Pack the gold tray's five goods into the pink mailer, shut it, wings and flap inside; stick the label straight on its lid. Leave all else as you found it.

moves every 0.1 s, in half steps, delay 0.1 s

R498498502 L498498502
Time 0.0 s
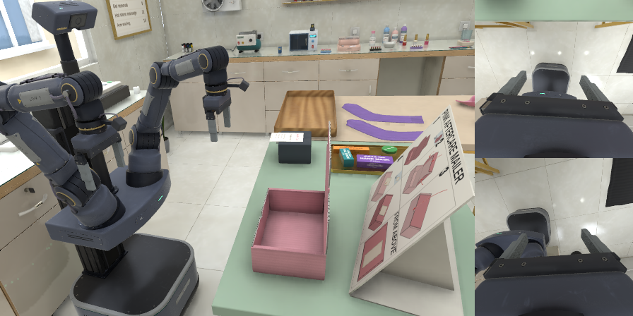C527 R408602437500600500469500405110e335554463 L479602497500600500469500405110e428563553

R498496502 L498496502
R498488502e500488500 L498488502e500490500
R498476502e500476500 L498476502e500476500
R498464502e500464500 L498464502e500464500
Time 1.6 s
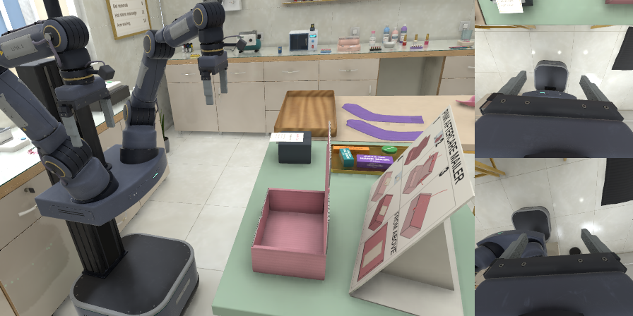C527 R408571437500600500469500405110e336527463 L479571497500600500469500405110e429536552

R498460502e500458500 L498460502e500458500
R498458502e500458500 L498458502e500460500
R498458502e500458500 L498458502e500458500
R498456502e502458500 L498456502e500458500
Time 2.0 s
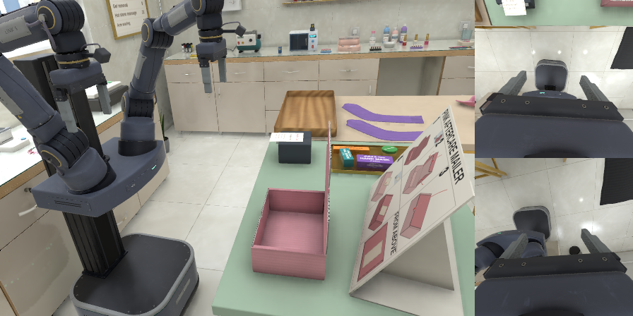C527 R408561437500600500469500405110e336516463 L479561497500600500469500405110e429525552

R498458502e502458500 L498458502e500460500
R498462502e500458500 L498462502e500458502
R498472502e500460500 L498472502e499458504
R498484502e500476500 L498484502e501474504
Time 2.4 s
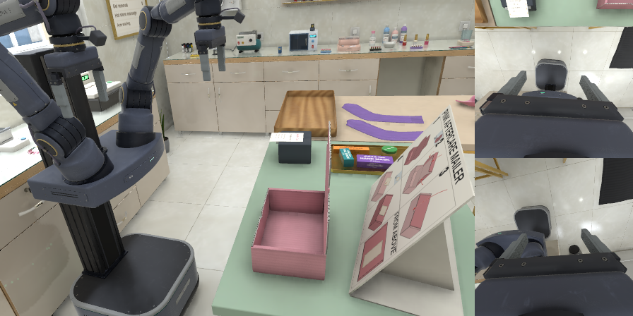C527 R408554437500600500469500405110e335507463 L479554497500600500469500405110e428516553

R498494502 Le500494500
hold
hold
hold
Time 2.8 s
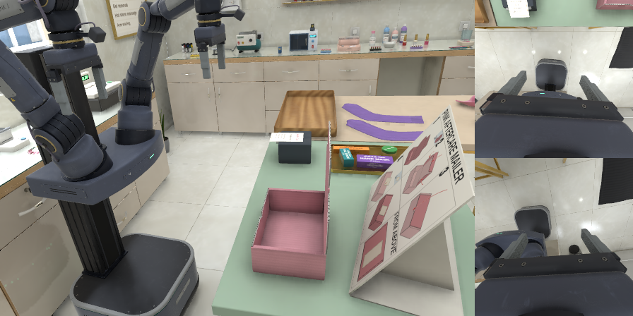C527 R408553437500600500469500405110e335506463 L479553497500600500469500405110e428515553

hold
B504499498
B513498495
B523496491
B532494488
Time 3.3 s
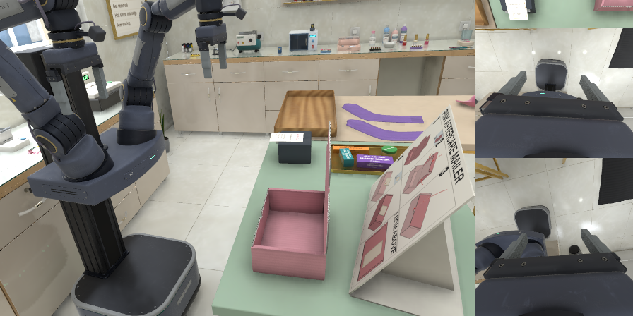C527 R410553435500600500468500405110e337506462 L482553494500600500468500405110e431515551

B540492484
B547490481
L500498502 B555488478
B561487476
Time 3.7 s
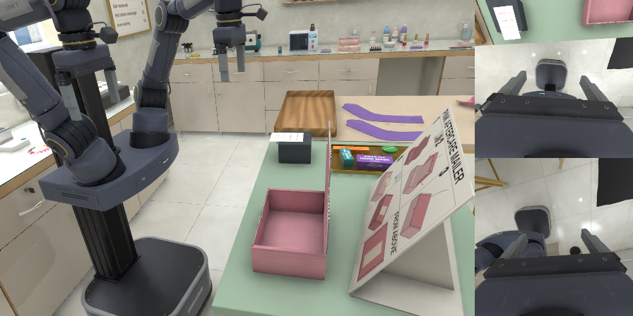C527 R421553423500600500463500407110e348506455 L496553479500600500463500407110e446515540

B564487474
B566486473
B567486473
B566486474
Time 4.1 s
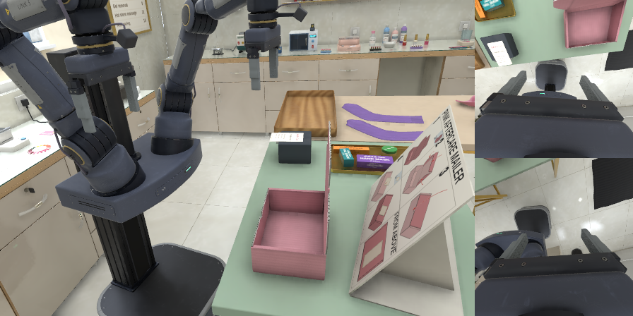C527 R437553403500600500456500410110e366506442 L516553453500600500456500410110e470515518

B565486474
B560487476
B557488477
B549490480
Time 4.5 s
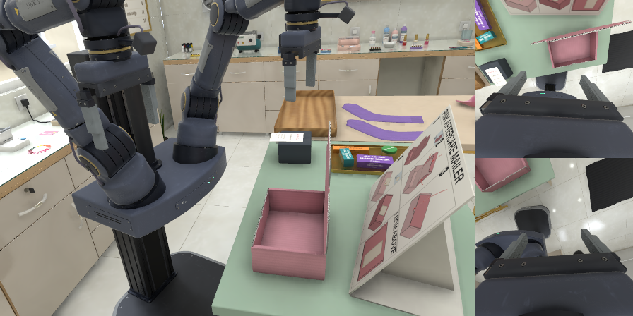C527 R451553383500600500449500414110e383506427 L533553426500600500449500414110e493515495

B544491482
B534494487
B526495490
B515497494
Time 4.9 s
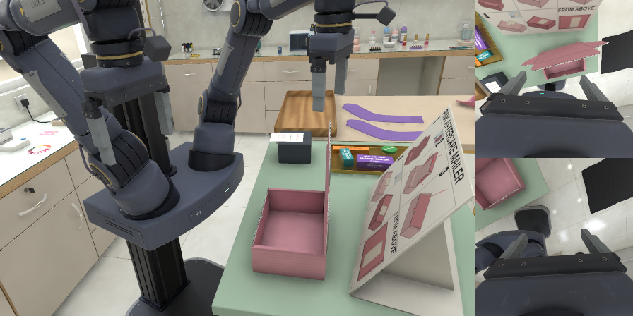C527 R459553369500600500445500417110e395506415 L544553408500600500445500417110e509515476

B507498497
hold
hold
hold
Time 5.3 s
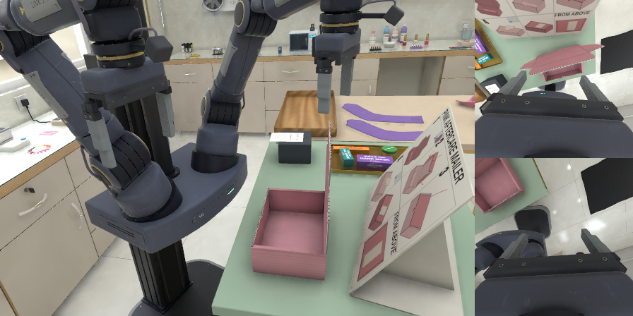C527 R459553368500600500444500417110e396506413 L544553407500600500444500417110e510515475

R500498502
hold
hold
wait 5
L508502523500498500468
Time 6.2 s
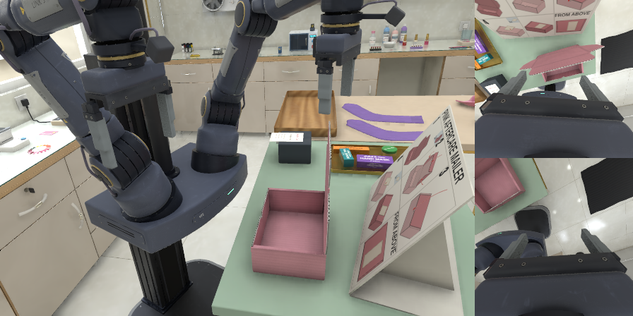C527 R459553368500600500445500417110e397506413 L544553407500600500444500417110e510515474

L519504547
L533508577500494500500
L543512600500492500500
L550512613500492500500
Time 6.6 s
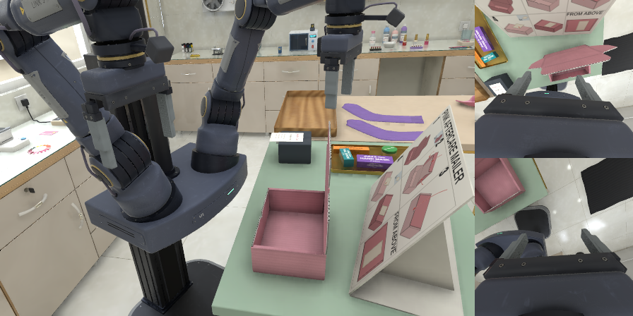C527 R459553368500600500445500417110e397506413 L550555419500600500447500415083e511511483

L549514611500492500500
L549518611500492500500
L551524610500492500500
L555536608500492500500
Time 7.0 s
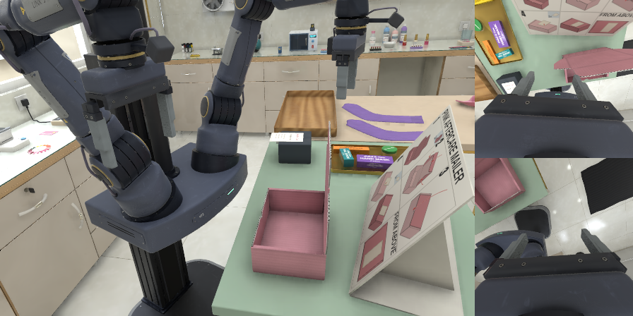C527 R459553368500600500445500417110e397506413 L562560446500600500453500412078e511506505

L555546598500492500500
L557560589500490500500
L558570581500490500500
L556582573502492500500
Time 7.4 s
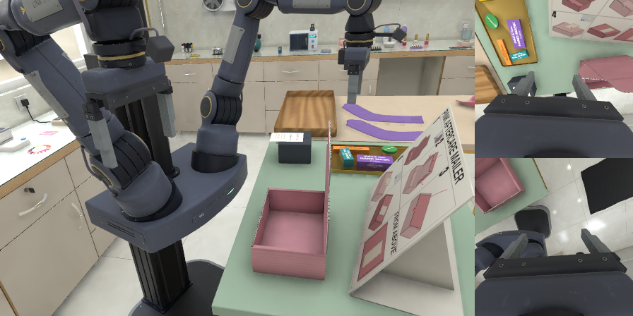C527 R460553368500600500445500417110e397506413 L573571463499600500458499409078e512506512

L554588561500492498500
L555594555500492498500
L555594553500492498500
L554596551500492500500
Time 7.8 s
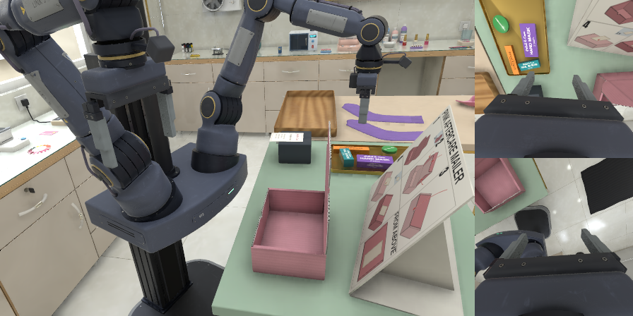C527 R460553368500600500445500417110e397506413 L587593478500600500464500407078e520510511

L552596551500492500500
L552594549500492498500
L549588546500492498500
L539568535
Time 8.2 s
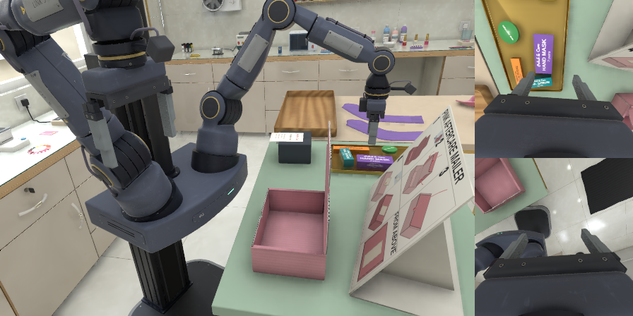C527 R460553368500600500445500417110e397506413 L597612487499600500469500405078e529516509

L527546525500496498500
L513522514
hold
hold
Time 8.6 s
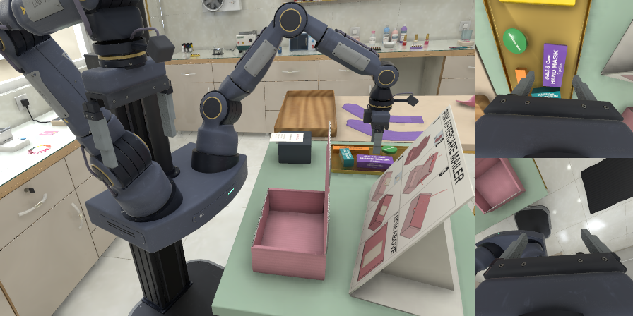C527 R460553368500600500445500417110e397506413 L602621492500600500472500404078e536522508

hold
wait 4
L498496498
hold
L498498500
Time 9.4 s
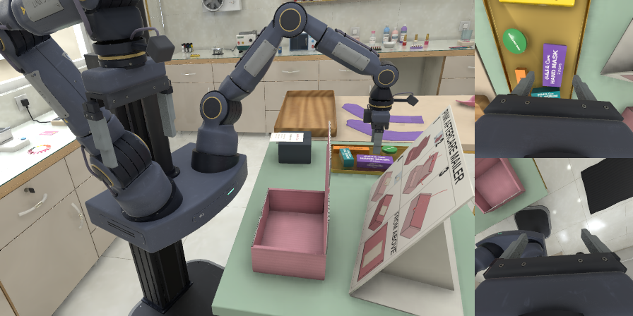C527 R460553368500600500445500417110e397506413 L602620492500600500472500404078e536522508

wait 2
L500516502500500500492
L503532504
L501544504
L500546502
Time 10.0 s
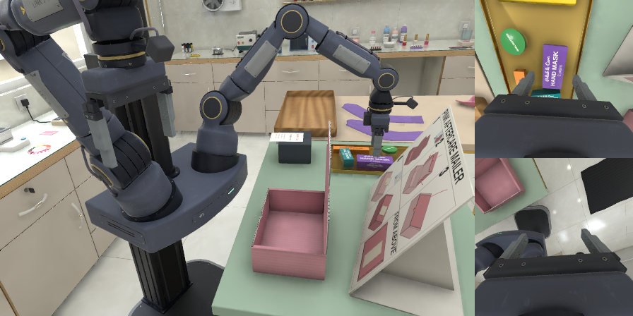C527 R460553368500600500445500417110e397506413 L603625492500600500472500404075e539524507

L500544500
L498536500
L498520500
hold
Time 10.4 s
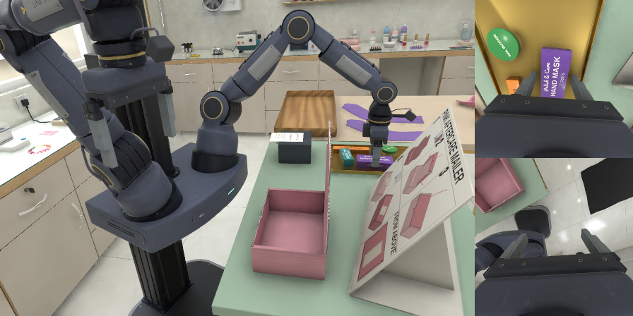C527 R460553368500600500445500417110e397506413 L602634492500600500472500404070e542528506

hold
L498498500500500500478
hold
hold
hold
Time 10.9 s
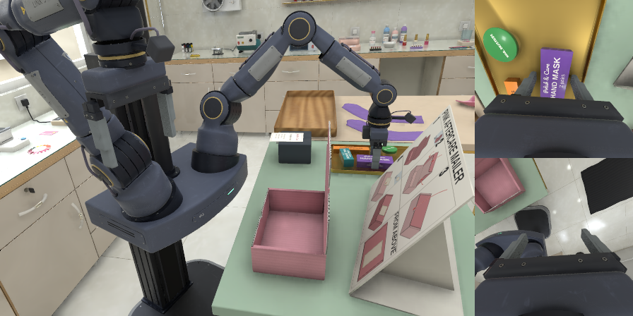C527 R460553368500600500445500417110e397506413 L603634492500600500472500404056e542528506

hold
hold
L498498500500500500496
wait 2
L498476502
L498450500
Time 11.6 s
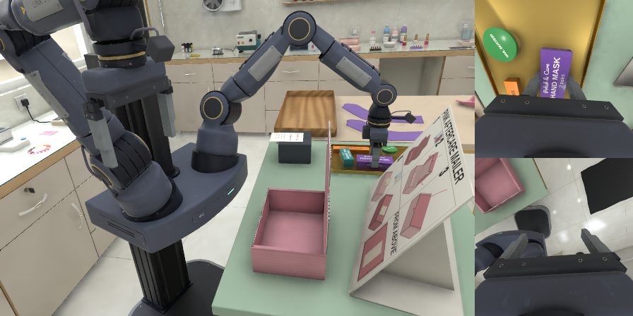C527 R460553368500600500445500417110e397506413 L602633492500600500472500404051e541527507

L491422498
L476408492
L440424483
L405450471500498500500
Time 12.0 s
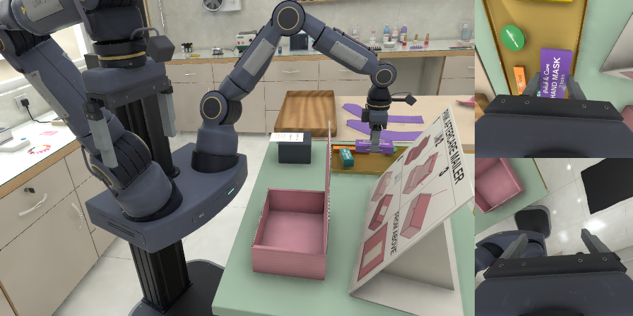C527 R460553368500600500445500417110e397506413 L599618491500600500472500404051e535521508

L385474464
L381488463
L379494462500498502500
L377494462
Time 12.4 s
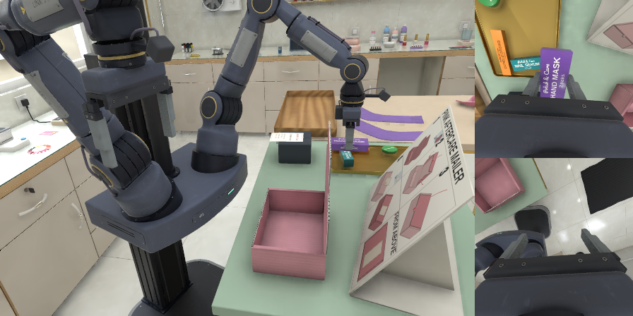C527 R460553368500600500444500417110e397506413 L571613482500600500473500404051e516508514

L378494460500498500500
L382494455500498500500
L388494444
L395496430500498502500
